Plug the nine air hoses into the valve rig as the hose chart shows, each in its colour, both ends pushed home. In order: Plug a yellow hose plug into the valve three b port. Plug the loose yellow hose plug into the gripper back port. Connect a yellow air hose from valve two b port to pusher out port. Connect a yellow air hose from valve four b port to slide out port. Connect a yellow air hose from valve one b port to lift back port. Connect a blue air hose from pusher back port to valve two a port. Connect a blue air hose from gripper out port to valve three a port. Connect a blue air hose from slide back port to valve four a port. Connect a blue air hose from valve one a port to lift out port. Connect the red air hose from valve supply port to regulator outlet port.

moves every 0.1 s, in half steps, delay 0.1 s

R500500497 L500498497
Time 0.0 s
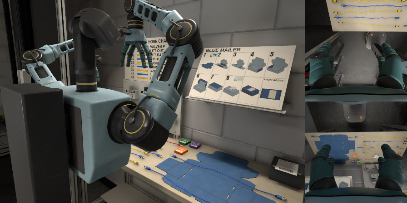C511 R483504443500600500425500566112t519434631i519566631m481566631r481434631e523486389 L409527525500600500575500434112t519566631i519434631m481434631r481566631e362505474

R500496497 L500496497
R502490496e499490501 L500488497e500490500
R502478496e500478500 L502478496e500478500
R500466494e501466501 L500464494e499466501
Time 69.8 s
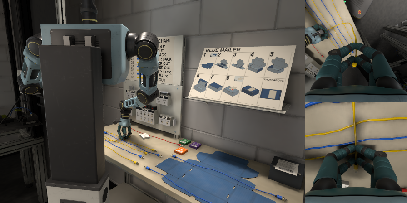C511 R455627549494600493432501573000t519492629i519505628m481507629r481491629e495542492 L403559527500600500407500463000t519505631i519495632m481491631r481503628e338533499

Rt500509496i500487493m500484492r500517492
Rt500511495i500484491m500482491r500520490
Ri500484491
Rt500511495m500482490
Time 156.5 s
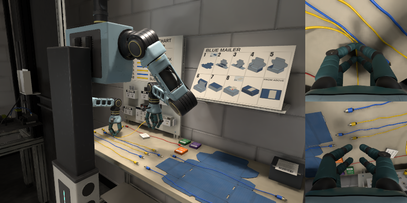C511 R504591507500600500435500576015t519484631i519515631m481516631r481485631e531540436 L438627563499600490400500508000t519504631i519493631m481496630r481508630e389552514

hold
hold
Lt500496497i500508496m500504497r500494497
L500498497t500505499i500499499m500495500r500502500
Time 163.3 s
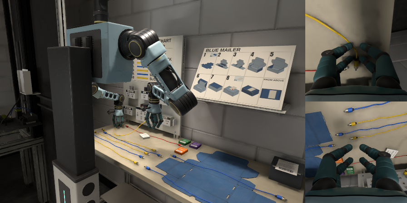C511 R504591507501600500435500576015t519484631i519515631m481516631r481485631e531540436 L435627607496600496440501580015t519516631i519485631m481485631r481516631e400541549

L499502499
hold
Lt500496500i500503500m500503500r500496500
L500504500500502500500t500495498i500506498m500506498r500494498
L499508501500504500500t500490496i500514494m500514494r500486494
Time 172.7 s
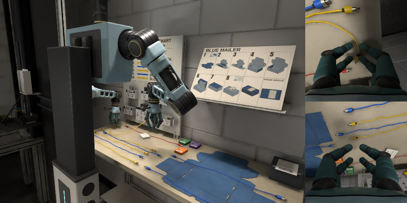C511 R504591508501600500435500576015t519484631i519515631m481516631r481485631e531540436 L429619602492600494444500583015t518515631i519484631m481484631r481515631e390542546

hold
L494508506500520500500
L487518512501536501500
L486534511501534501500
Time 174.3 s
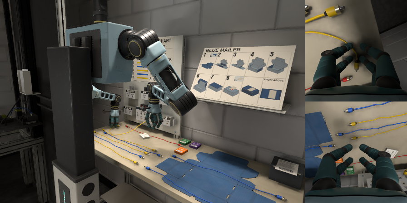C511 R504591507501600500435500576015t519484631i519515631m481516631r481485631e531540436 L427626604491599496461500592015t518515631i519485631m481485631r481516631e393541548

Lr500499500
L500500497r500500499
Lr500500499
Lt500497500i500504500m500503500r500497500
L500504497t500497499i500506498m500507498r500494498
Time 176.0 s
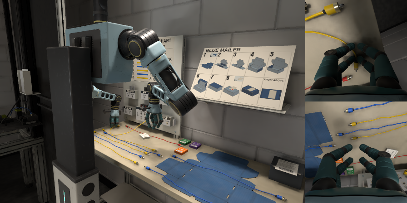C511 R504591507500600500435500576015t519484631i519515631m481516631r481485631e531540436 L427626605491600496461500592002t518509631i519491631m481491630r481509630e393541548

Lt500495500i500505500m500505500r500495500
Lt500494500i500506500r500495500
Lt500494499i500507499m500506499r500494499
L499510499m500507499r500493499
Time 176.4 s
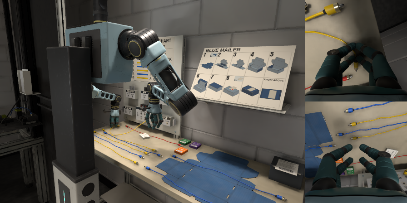C511 R504591507500600500435500576015t519484631i519515631m481516631r481485631e531540436 L427626605492600497461500592000t518506632i519493633m481491632r481508632e393541548

L499508499r500492499
L499506499m500508499
L497504497t500496498i500506497m500507498r500495498
L499504496t500491496i500512495m500511495r500490495
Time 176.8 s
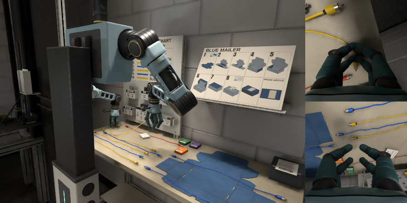C511 R504591507500600500435500576015t519484631i519515631m481516631r481485631e531540436 L427626605491600497461500592000t518505633i519493633m481491633r481507633e393541548

L499502496t500486493i500520490m500519490r500482490
L509492489499494501500t500481490i500528484m500526485r500474485
L523480478500486500500t500480489i500530482m500528483r500472483e503510486
L536474468501472499500
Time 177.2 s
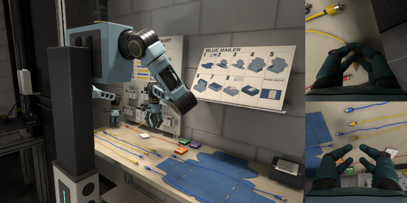C511 R504591508500600500435500576015t519484631i519515631m481516631r481485631e531540436 L428626604491600496460500592000t518504632i519494633m481492633r481506632e393541548

L541474464503456497500i500529482
L543478462503442497500
L548478460503432494500
L551468457506426494500
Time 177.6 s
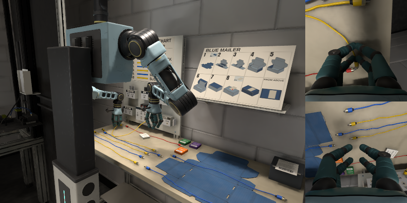C511 R504591508501600500435500576015t519484631i519515631m481516631r481485631e531540436 L434621599493600496440500580000t518504632i519494633m481492632r481506632e393544543

L554450452507426493500
L545420449507442496500
L532394450504464496500e494516462
L520392457503484497500
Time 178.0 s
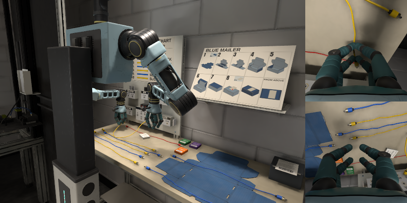C511 R504591508500600500435500576015t519484631i519515631m481516631r481485631e531540436 L444613591498600498412500547000t518504632i519494633m481492632r481506632e394548536

L512408466503494497500
L506442478
L503472489
hold
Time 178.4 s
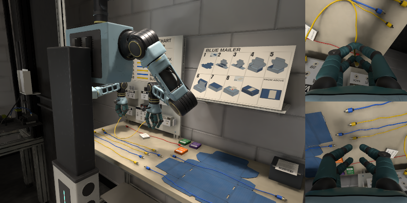C511 R504591507500600500435500576015t519484631i519515631m481516631r481485631e531540436 L447596585500600501408500540000t518504632i519494633m481492632r481505632e392549532

hold
hold
hold
hold
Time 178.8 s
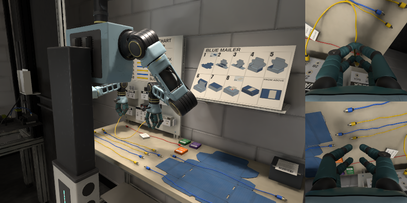C511 R504591508500600500435500576015t519484631i519515631m481516631r481485631e531540436 L447596585500600500408500540000t518504632i519494633m481492632r481505632e392549532

hold
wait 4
B500499500
B499494505
B498483517
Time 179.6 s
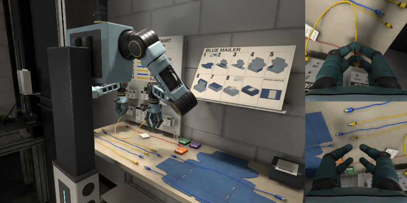C511 R504591508501600500435500576015t519484631i519515631m481516631r481485631e531540436 L447596585500600500409500540000t518504632i519494633m481492632r481505632e392549532

B496469530
B495457542
L506494489501500501500 B495448550
B495444554
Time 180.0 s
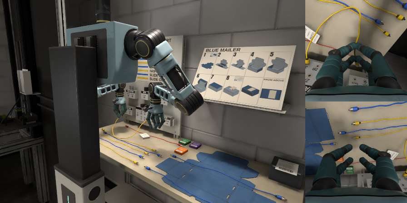C511 R508591505501600500429501571015t519484631i519515631m481516631r481485631e541540434 L444596577500600500406501533000t518504632i519494633m481492632r481505632e394549519

B495444554
B495448550
B495456543
B496468532
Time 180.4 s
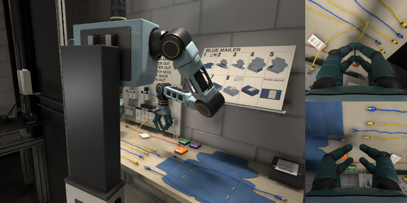C511 R518591498500600500419500559015t519484631i519515631m481516631r481485631e560540436 L443595559500600500402500518000t518504632i519494633m481492632r481505632e402549496

B498482518
hold
hold
hold
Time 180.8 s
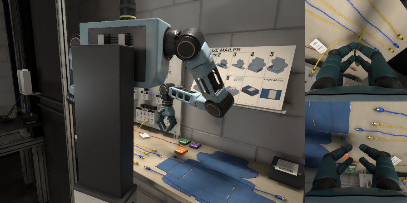C511 R521591496500600500415500553015t519484631i519515631m481516631r481485631e567540437 L443595553500600500401500511000t518504632i519494633m481492632r481505632e406549487

hold
hold
hold
hold
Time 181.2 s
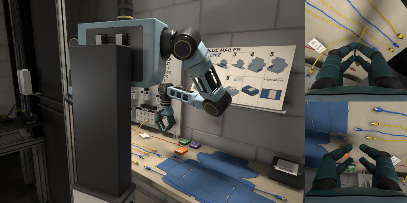C511 R520591497501600500416500554015t519484631i519515631m481516631r481485631e567540437 L442596554500600500401500512000t518504632i519494633m481492632r481505632e406549487

hold
hold
hold
hold
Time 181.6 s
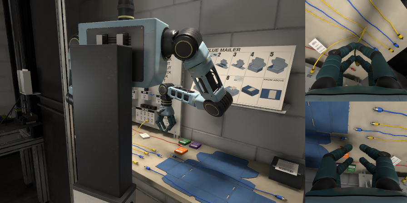C511 R520591497500600500416500554015t519484631i519515631m481516631r481485631e567540437 L443596553500600500401500512000t518504632i519494633m481492632r481505632e406549487

hold
hold
R500500489500502500500 L484488529503520503500
R502500479500504500500 L467476559505542509500
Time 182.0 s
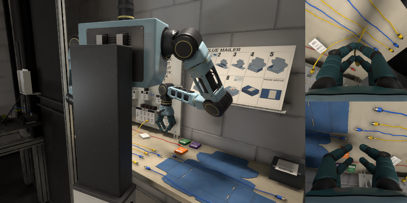C511 R520591497500600500416500554015t519484631i519515631m481516631r481485631e567540437 L443595553500600500401500512000t518504632i519494633m481492632r481505632e406549487

R502500470500504500500 L454464574510564510500
R499500467500506500500 L453456570511572512500
R500500465500506500500 L469436563512570513500
R502500462500506500500 L494414561514558517500m500527484
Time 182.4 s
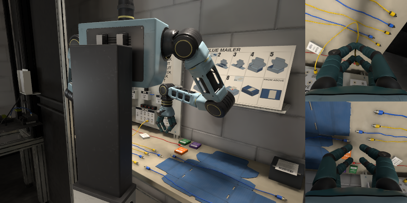C511 R521591493500600500417500556015t519484631i519515631m481516631r481485631e569540433 L436590565495600505410494543000t518504632i519494633m481492632r481505632e400544496

R504500460500506500500 L525394564512536519500
R505500465500506500500 L549386572509516519500
R506500480499508501500 L564402577507504516500e581458588
R509500495499512501500 L567426577505500511500
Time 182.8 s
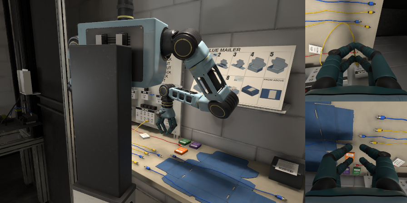C511 R521591486501600501419500559015t519484631i519515631m481516631r481485631e571540428 L438574577487598514426481564000t518504632i519494633m481492632r481505632e402537509

R508500509499514501500 L562456568
R507500513500512500500 L548478554
R503498511 L529492530
R501498504 L514498512
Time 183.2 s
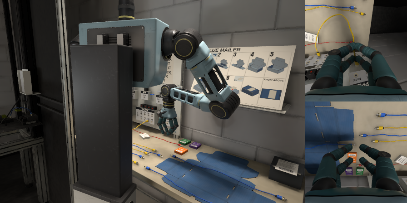C511 R523592487500600500424500565015t519484631i519515631m481516631r481485631e570540428 L449564590482597516427476564000t518504632i519494633m481492632r481505632e415530521

L503500500
hold
hold
hold
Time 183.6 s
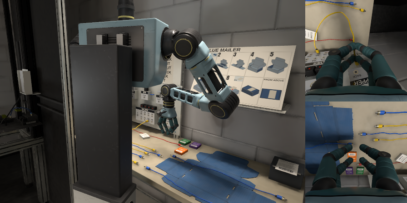C511 R523591488500600500424500566015t519484631i519515631m481516631r481485631e570540428 L450564592482597516427476564000t518504632i519494633m481492632r481505632e417529522

hold
L499502499
hold
hold
hold
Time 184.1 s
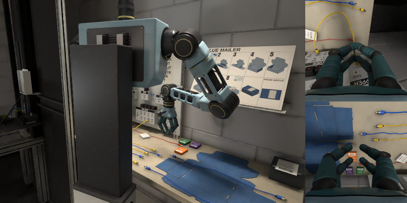C511 R523591488500600500424500565015t519484631i519515631m481516631r481485631e570540428 L450564592482597516427476564000t518504632i519494633m481492632r481505632e417529522

hold
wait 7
L500500497510516493500
L503500500519530488500
L508500506517528489500
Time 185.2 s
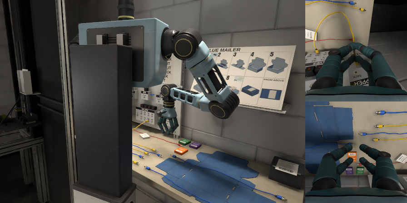C511 R523591488500600500424500565015t519484631i519515631m481516631r481485631e570540428 L450564592484597518428476565000t518504632i519494633m481492632r481505632e416529521

L514498512
L515500516
L517502517
L512506513
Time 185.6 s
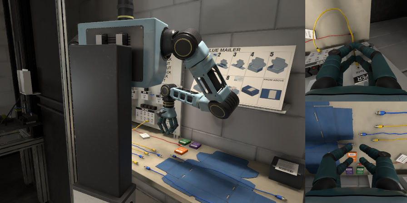C511 R523591488500600500424500565015t519484631i519515631m481516631r481485631e570540428 L452564594491596527435474572000t518504632i519494633m481492632r481505632e414531520

L508506509
L506504506
L504500504r500474484
L504502504
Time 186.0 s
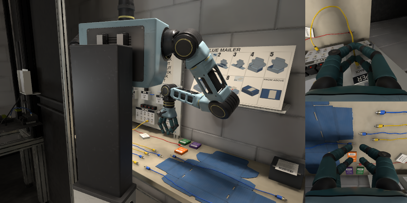C511 R523591488500600500424500565015t519484631i519515631m481516631r481485631e570540428 L454566597491596526435474572000t518504632i519494633m481492632r481505632e416530521

L503506503
hold
L503502500t500481489
Lt500483490i500526484m500524486r500477486
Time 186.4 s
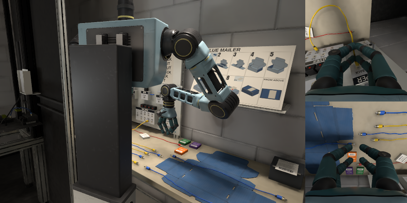C511 R523591488500600500424500565015t519484631i519515631m481516631r481485631e570540428 L454567597491596526435474572000t518504632i519494633m481492632r481505632e417529521

Lt500487494i500520490m500518491r500483491
Lt500492497i500514494m500512495r500489495
hold
Lt500491496
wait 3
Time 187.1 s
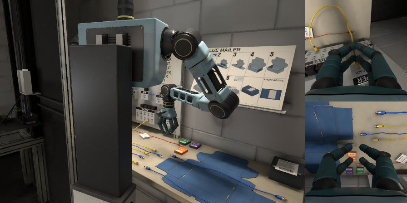C511 R523591488500600500424500565015t519484631i519515631m481516631r481485631e570540428 L454567597491596527435474572000t518504633i519493633m481492633r481505632e417529521

hold
hold
hold
hold
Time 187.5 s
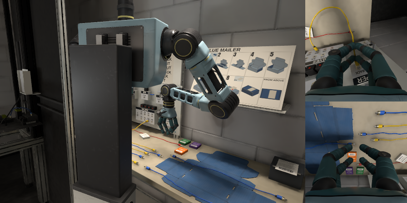C511 R523591488500600500424500565015t519484631i519515631m481516631r481485631e570540428 L454567597491596527435474572000t518504633i519493633m481492633r481505632e417529521

hold
hold
L501502501490484507500
L503506503481470512500t500493496i500512494m500510495r500492495
L503508503484472512500t500500497i500504496m500503497r500499497
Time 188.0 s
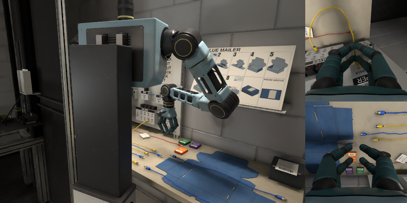C511 R523591488500600500424500565015t519484631i519515631m481516631r481485631e570540428 L454567597489596525434474571000t518504633i519493633m481492633r481504632e418529522

L503506500t500506498i500497497m500497498r500506499
L501504499t500507499i500495498m500496499r500507500
L497500497500498500500m500495499r500508500
Lm500497500r500504500
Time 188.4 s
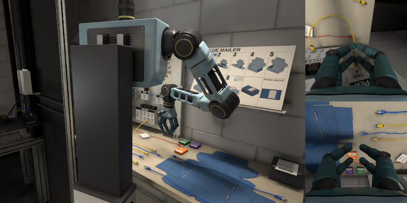C511 R523591488500600500424500565015t519484631i519515631m481516631r481485631e570540428 L455569598482597516427476564002t518509631i519491631m481490631r481508631e424525525

Lm500499500
L500498497
hold
hold
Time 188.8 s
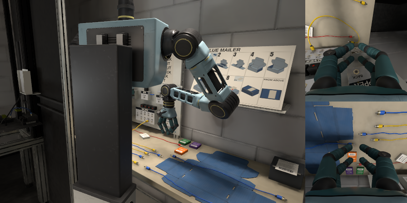C511 R523591488500600500424500565015t519484631i519515631m481516631r481485631e570540428 L454569598482597516427476564007t518512631i519488631m481488631r481512631e424525525

hold
hold
hold
L473500468499498499500t500504500i500496500m500497500r500503500
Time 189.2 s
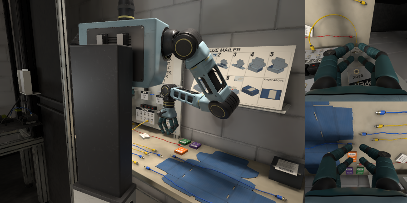C511 R523591488500600500424500565015t519484631i519515631m481516631r481485631e570540428 L455569598482597516427476564007t518512631i519488631m481488631r481512631e424525525

L442508442496492498500
L414542430490480496500t500503500
L401578437486468491500
L397604444482460490500
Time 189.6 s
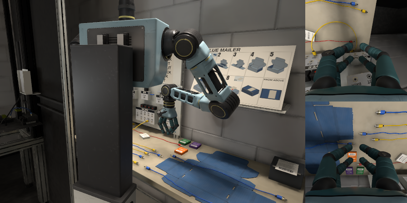C511 R523591488500600500424500565015t519484631i519515631m481516631r481485631e570540428 L447571591482598513424478561014t518516631i519485631m481485631r481515631e415531520

L398612448482458487500
L402610449482458487500e463530452
L404606451483458485500
L413594455488462487500
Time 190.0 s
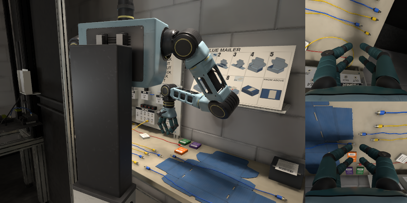C511 R523591488500600500424500565015t519484631i519515631m481516631r481485631e570540428 L429590581489599499409490541015t518516631i519484631m481485631r481515631e406537511

L427578461490468490500
L453550473494480494500
L478524485497490497500
hold
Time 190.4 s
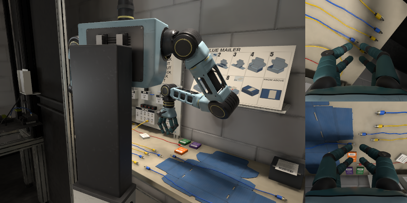C511 R523591488500600500424500565015t519484631i519515631m481516631r481485631e570540428 L416605574497599490403500523015t518516631i519484631m481485631r481515631e401540505

L501498499
hold
hold
hold
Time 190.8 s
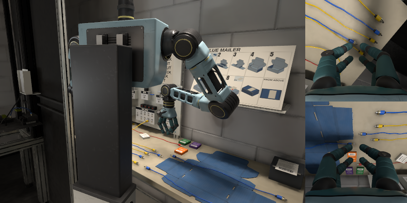C511 R523591488500600500424500565015t519484631i519515631m481516631r481485631e570540428 L415606574498599490402500521015t518516631i519484631m481485631r481515631e401540505

B500503496
B502511483
B504522465
B506532450
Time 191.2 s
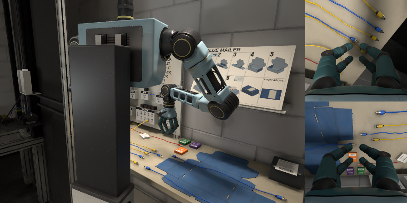C511 R523591487500600500427500568015t519484631i519515631m481516631r481485631e569540427 L418605577497600490403500525015t518516631i519484631m481485631r481515631e401540507

B508538441
B509540437
B509539438
B507534446
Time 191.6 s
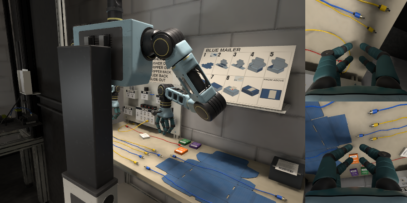C511 R518591488500600500440500580015t519484631i519515631m481516631r481485631e555540420 L431606594496599491409500541015t518516631i519484631m481485631r481515631e403540527

B505525460
B503514478
hold
hold
